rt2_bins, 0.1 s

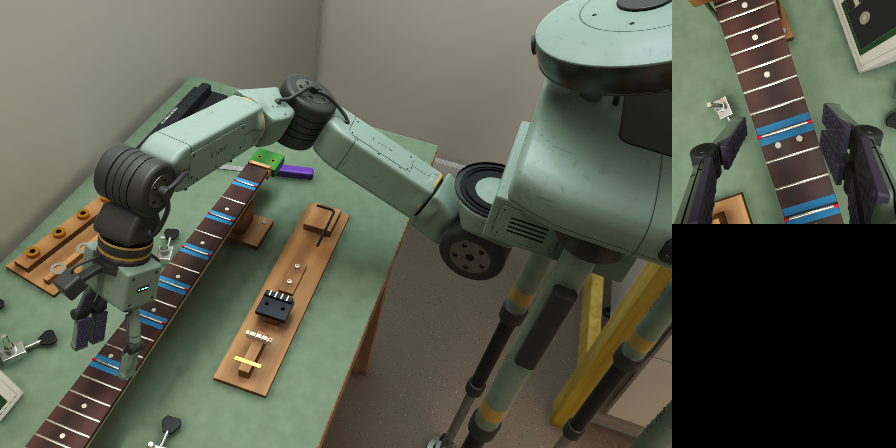R 626 447 1035, 5 40 -92, 96 -27 -7, 67. Base. Camera 235 775 1750, 21 -67 -71, -92 -38 9

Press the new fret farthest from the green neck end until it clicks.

0 128 129 130 121 133 104 193 128 128 128
